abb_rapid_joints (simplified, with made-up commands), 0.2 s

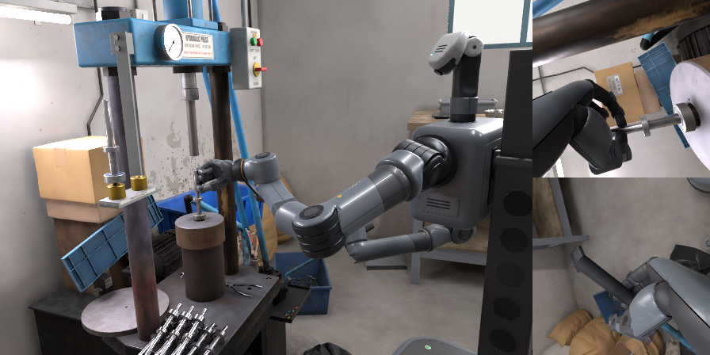R joints 5 3 -54 88 -50 -107 -109, 456 -124 585, 79 -61 1, -27 -36 -89, 19, tips 17 30 123, 25 67 125, 6 64 125, -14 64 121. L joints 17 70 -24 115 -8 -61 14, 638 422 853, 47 81 -35, -89 42 -20, 0, tips 18 -33 107, 25 -54 109, 6 -45 64, -14 -43 56. Torso joints 404. Base. Camera -315 1150 1168, 66 -71 -24, -74 -67 -4
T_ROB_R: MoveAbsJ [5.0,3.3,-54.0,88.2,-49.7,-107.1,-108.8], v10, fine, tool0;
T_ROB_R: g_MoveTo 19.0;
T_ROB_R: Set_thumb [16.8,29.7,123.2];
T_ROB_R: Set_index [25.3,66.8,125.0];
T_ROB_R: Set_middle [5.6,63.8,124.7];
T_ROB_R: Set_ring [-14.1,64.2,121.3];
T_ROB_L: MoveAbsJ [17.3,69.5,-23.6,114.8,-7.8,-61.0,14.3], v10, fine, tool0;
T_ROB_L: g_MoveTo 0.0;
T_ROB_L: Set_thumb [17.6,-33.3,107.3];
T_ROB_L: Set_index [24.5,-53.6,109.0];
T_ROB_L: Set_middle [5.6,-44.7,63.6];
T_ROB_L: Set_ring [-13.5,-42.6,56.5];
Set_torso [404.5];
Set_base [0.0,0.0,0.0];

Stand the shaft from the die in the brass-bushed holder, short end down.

T_ROB_R: MoveAbsJ [5.0,3.1,-54.0,88.4,-49.7,-107.5,-109.4], v20, fine, tool0;
T_ROB_R: g_MoveTo 3.6;
T_ROB_R: Set_thumb [16.7,29.5,123.2];
T_ROB_R: Set_index [24.4,50.8,121.1];
T_ROB_R: Set_middle [5.6,63.9,124.4];
T_ROB_R: Set_ring [-14.0,64.2,121.3];
T_ROB_L: MoveAbsJ [17.9,70.3,-22.8,115.6,-6.1,-61.6,13.4], v80, fine, tool0;
T_ROB_L: Set_thumb [18.6,-40.2,104.3];
T_ROB_L: Set_index [24.5,-47.6,105.0];
T_ROB_L: Set_middle [5.6,-44.7,63.5];
T_ROB_L: Set_ring [-13.4,-42.2,56.4];
